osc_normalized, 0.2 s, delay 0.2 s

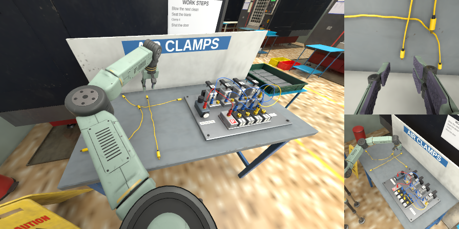R 898 100 112, 30 22 -93, -34 94 11, 45. Base. Head -4 44. Camera 238 -5 492, 72 -5 -69, -7 -100 0

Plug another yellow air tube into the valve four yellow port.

[-0.002, 0.001, -0.014, 0.004, 0.006, -0.019, 0.26, 0.000, 0.000, 0.000, 0.000, 0.000]
